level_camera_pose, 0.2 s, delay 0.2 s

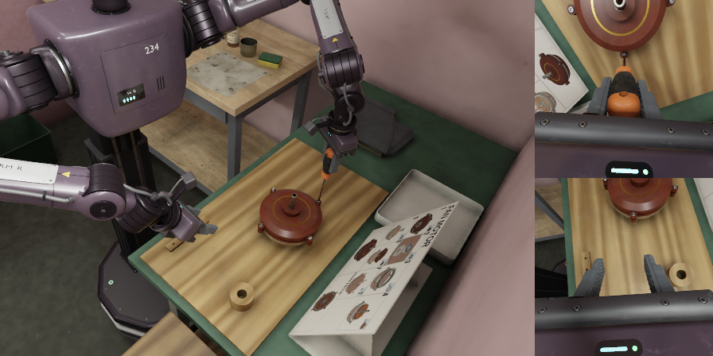R -88 714 539, 48 74 47, 70 0 -71, 52. L 222 696 736, 0 100 1, -36 -1 93, 32. Base. Camera 924, 6 72 69, 100 -8 0
R478678385548574547570500429052 L556674434500600501464499593032 B500500500

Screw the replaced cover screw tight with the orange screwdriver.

L555673435500600500425500566000
